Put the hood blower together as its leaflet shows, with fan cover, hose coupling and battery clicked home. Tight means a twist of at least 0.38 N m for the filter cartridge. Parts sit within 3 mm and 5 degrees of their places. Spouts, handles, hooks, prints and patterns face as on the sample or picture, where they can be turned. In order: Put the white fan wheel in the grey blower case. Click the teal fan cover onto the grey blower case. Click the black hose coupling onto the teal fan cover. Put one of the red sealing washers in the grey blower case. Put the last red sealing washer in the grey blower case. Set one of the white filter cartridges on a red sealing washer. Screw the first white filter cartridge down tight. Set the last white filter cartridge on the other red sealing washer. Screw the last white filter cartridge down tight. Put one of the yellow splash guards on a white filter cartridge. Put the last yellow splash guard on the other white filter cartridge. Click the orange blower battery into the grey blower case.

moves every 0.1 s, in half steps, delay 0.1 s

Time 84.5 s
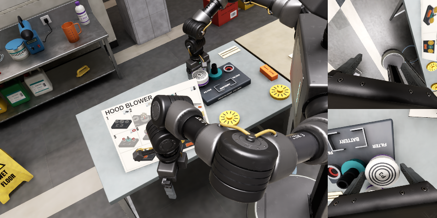C546 R499754542500600500421500438098e545653567 L473697367500600500522500598110e514614322

R500500500500380500500e501506502
R500500500500380500500
R500500500500382500500
R500500500500382500500e501504502
R500500500500382500500
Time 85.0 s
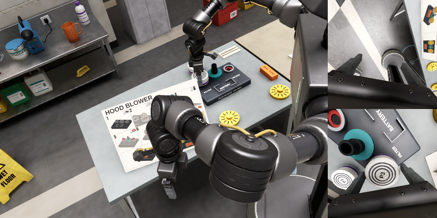C546 R499754542500600500496500400098e545653567 L473698367500600500522500598110e514614322

R501500502499382498500
R499498503500404500500e499498498
R500498500500444500500
hold
hold
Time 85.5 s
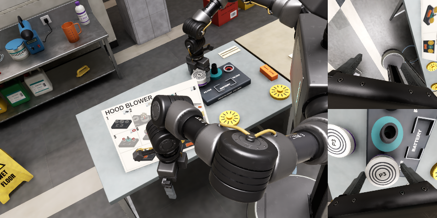C546 R499754542500600500576500434098e545653567 L473698367500600500522500598110e514614322

R500500500500500500460
R500500500500500500460
R500500500500500500460
R500500500500502500460
R500500500500502500490
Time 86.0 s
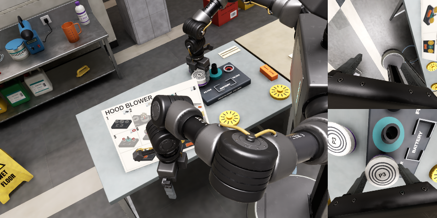C546 R499754542500600500576500436084e545653567 L473698367500600500522500598110e514614322

R500500500500500500490
R500500500500522500490
R500500500500564500500
R500500500500600500500
R500500500500616500500
